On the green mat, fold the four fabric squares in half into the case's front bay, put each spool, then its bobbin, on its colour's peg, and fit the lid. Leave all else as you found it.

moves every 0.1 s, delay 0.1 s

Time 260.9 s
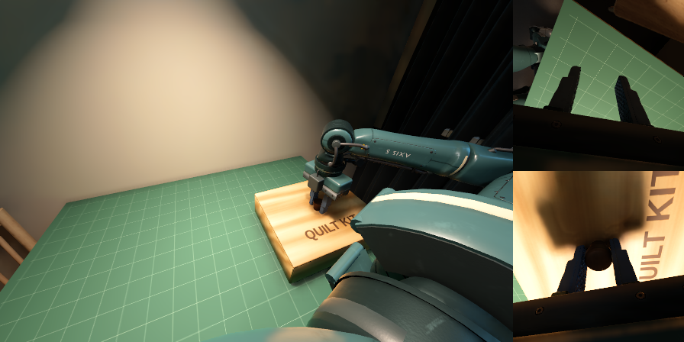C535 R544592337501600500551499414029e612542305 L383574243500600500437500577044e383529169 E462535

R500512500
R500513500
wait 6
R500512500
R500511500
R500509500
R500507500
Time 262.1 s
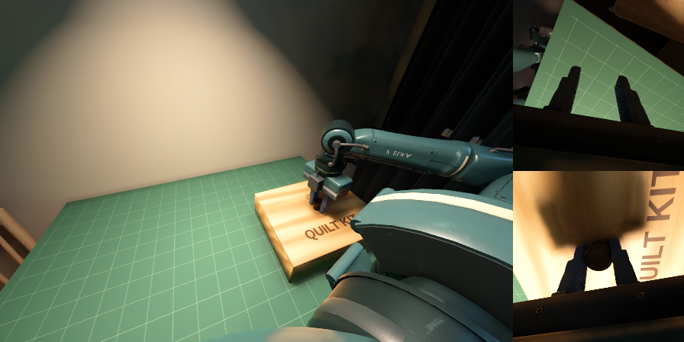C535 R544592337500600500551500414029e612542305 L383574243500600500437500577044e383529169 E462535

R500505500
R500503500
R500501500
R500500500
R500498500
hold
R500498500
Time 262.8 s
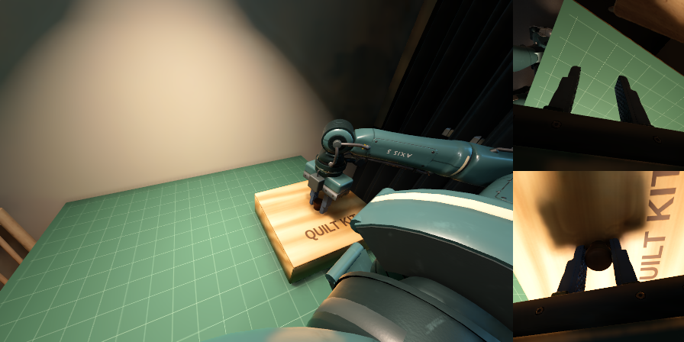C535 R544592336501600500551499414029e612542305 L383574243500600500437500577044e383529168 E462535

hold
hold
R499498500
hold
R500497500
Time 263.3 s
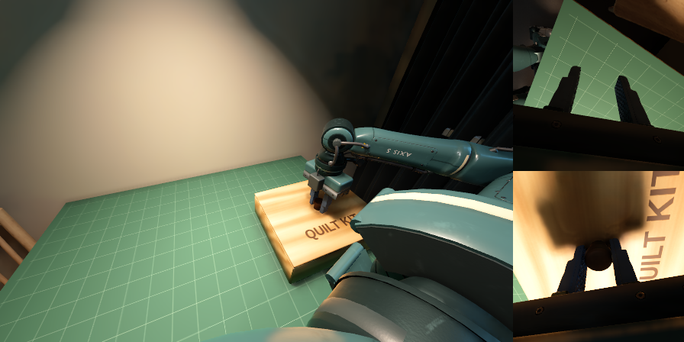C535 R544592336501600499551499414029e612542305 L383574243500600500437500577044e383529168 E462535

hold
hold
hold
R500498499
R500497499
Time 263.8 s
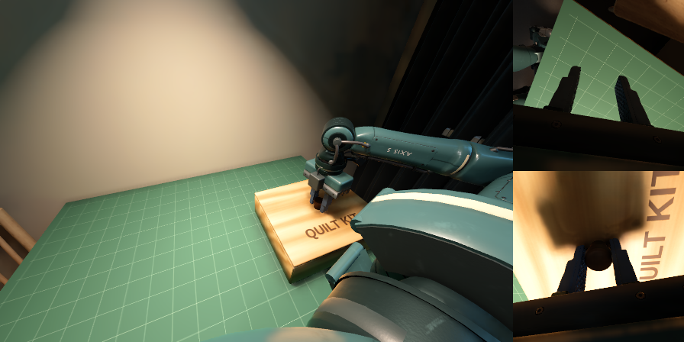C535 R544591336501600499551499414029e612542305 L383574243500600500437500577044e383529168 E462535

R500496500
hold
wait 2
R500500500
R499501500
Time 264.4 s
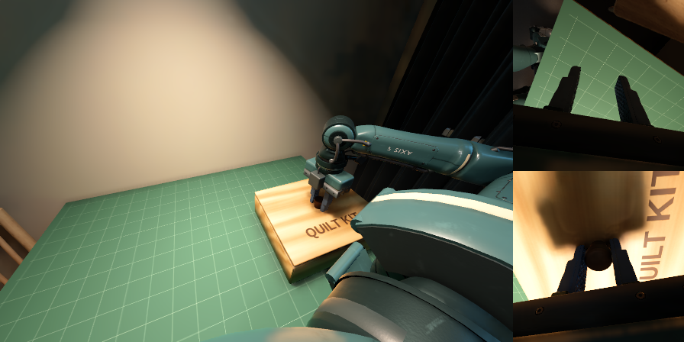C535 R544590336501600500551499414029e612542305 L383574243500600500437500577044e383529168 E462535

R500502499
R500503499
R500503500
R500503500
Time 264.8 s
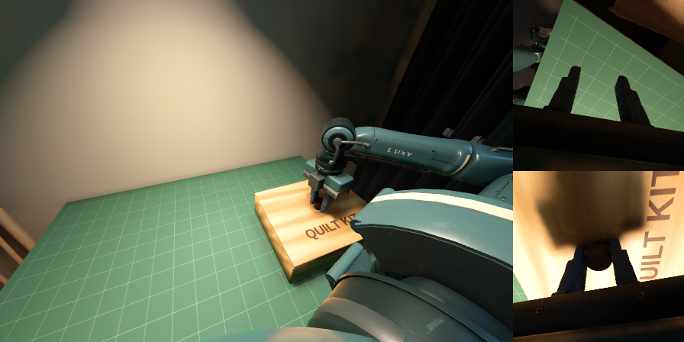C535 R544592336501600499551499414029e612542305 L383574243500600500437500577044e383529168 E462535

R500503500
R500504500
R500506500
R500507500
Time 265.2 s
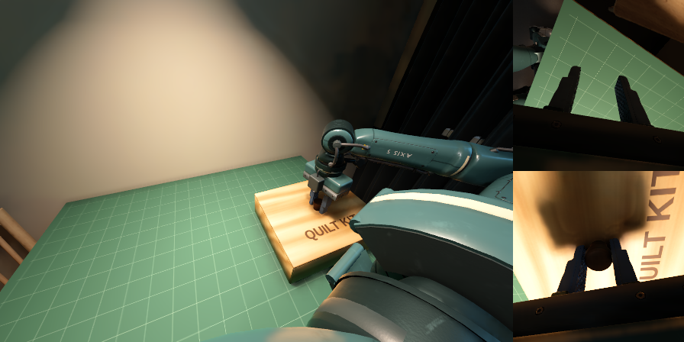C535 R544592337500600500551500414029e612541305 L383574243500600500437500577044e383529169 E462535

R500509500
R500510500
R500512500
hold
R500513500
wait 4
R500511500
R500509500
R500507500
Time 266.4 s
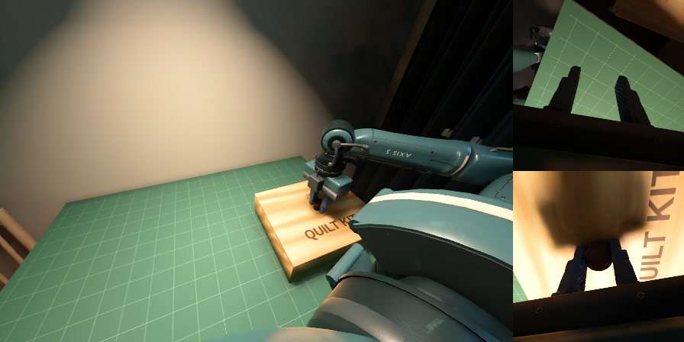C535 R544592337500600500551500414029e612541305 L383574243500600500437500577044e383529169 E462535

R500505499
R500503499e500502502
R500501499e500503501
hold
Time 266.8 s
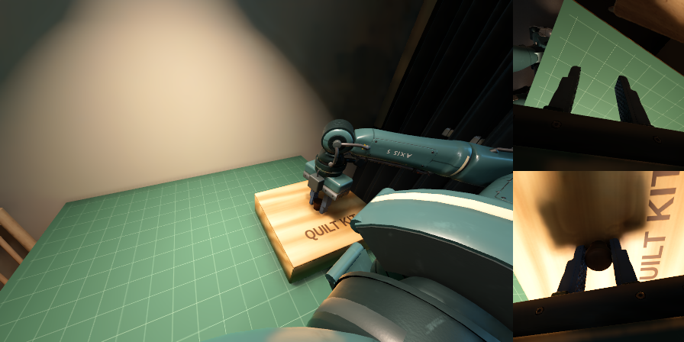C535 R544592337500600500551500414029e612542305 L383574243500600500437500577044e383529168 E462535

R500500499
hold
hold
R500501500499500499517
hold
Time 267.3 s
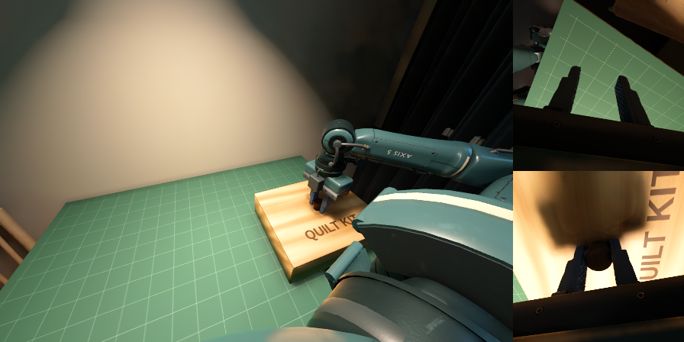C535 R544592336500600500551500414030e612542305 L383574243500600500437500577044e383529168 E462535

hold
hold
hold
R500499500500500501500
R500497500501500501505
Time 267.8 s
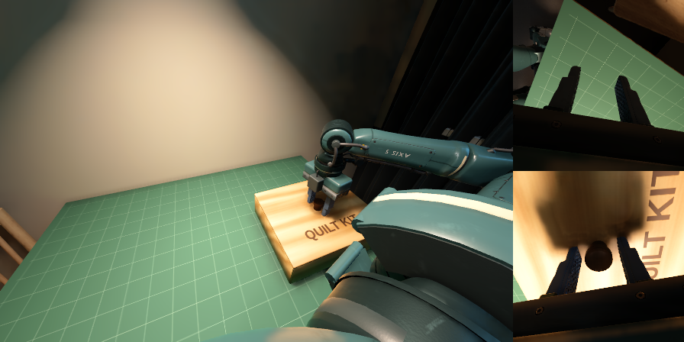C535 R544592336501600499551499414046e612542305 L383574243500600500437500577044e383529168 E462535

R500493500
R500491500500500500505
R500488500
R500486500500500500505
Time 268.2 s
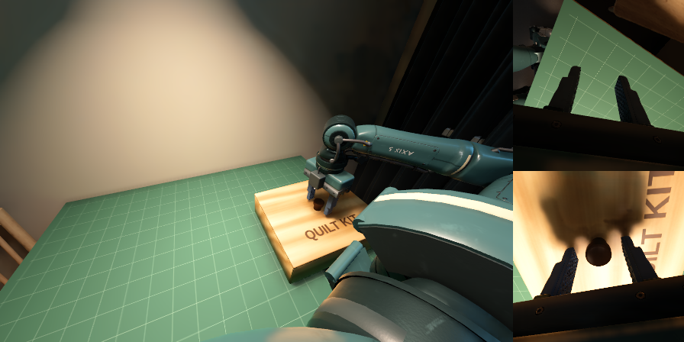C535 R544589336500600500551500414055e612542305 L383574243500600500437500577044e383529168 E462535

R500483501
R501482501500500500506
R503481503
R505481506500500500504
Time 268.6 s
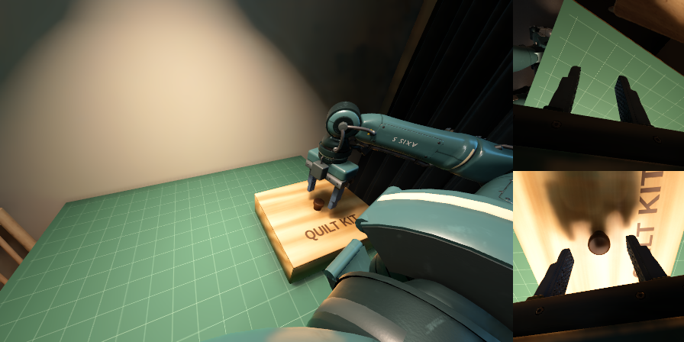C535 R544582337500600500551500414066e612542306 L383574243500600500437500577044e383529168 E462535

R508480509
R510480511499500500504
R512481513
R513482515500500500500
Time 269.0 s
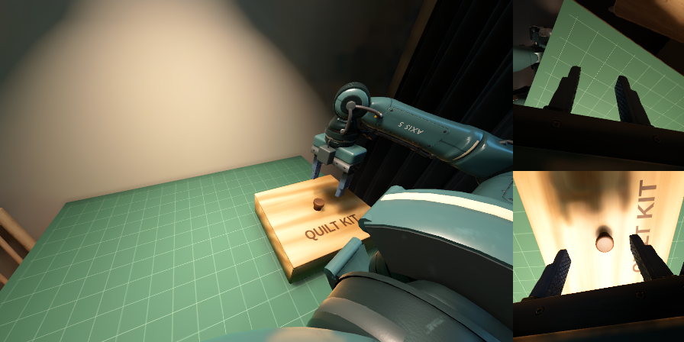C535 R548574341500600500551500414074e611542307 L383574243500600500437500577044e383529168 E462535

R514483515
R514484515
R513487515
R512489515
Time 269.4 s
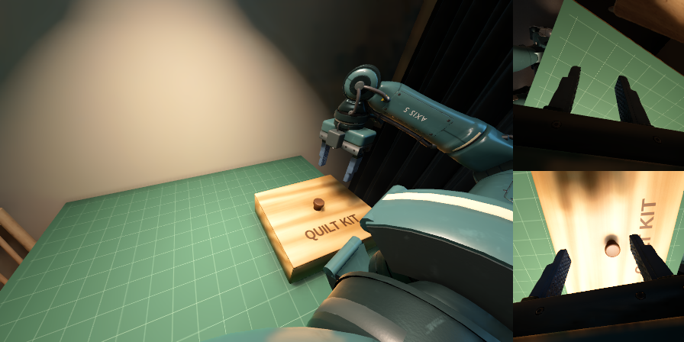C535 R553567347500600500551500414074e610542308 L383574243500600500437500577044e383529168 E462535

R511493512
R509495510
R507498507
R504500505
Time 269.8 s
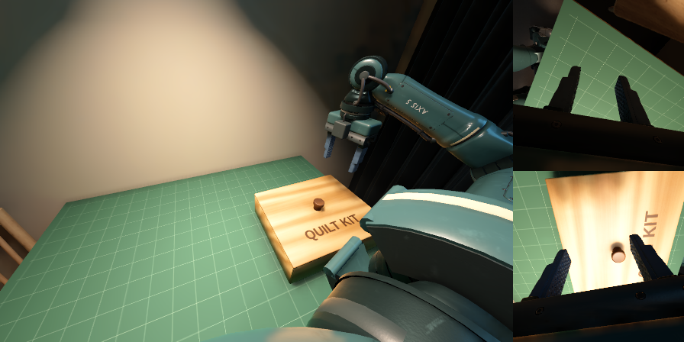C535 R558564352500600500551500414074e610541309 L383574243500600500437500577044e383529168 E462535

hold
R501500501
hold
R500500500
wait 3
R499501500
hold
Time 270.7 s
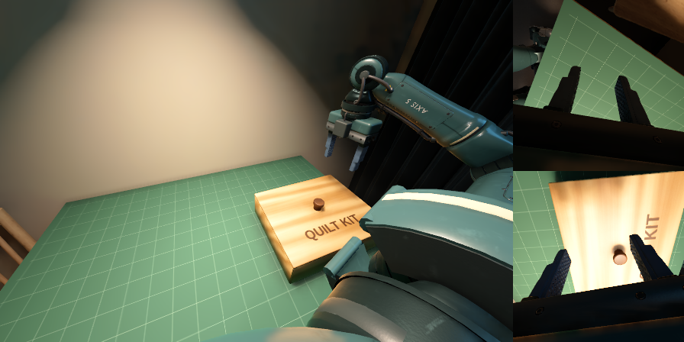C535 R558564353500600500551500414074e610541309 L383574243500600500437500577044e383529168 E462535

hold
hold
hold
hold
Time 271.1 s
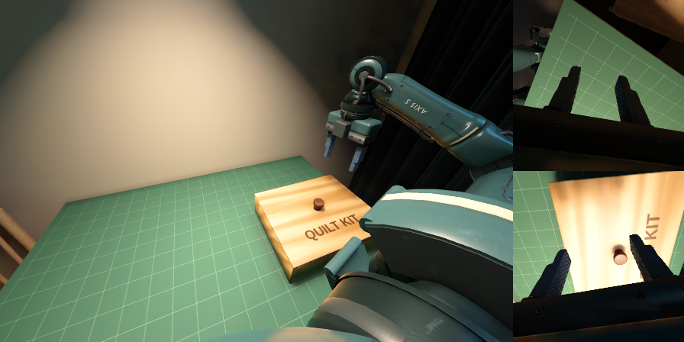C535 R558564353500600500551500414074e610541309 L383574243500600500437500577044e383529168 E462535

hold
hold
hold
hold
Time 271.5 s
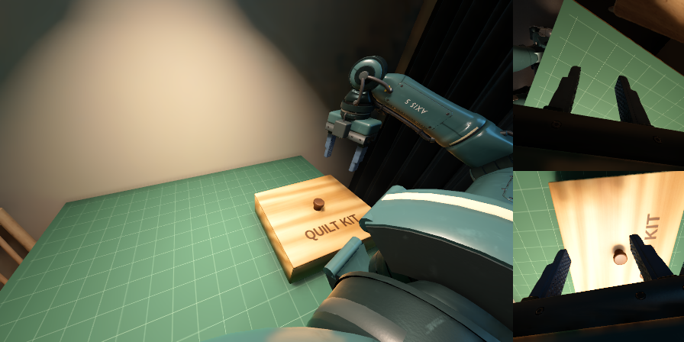C535 R558564353500600500551500414074e610541309 L383574243500600500437500577044e383529168 E462535

done
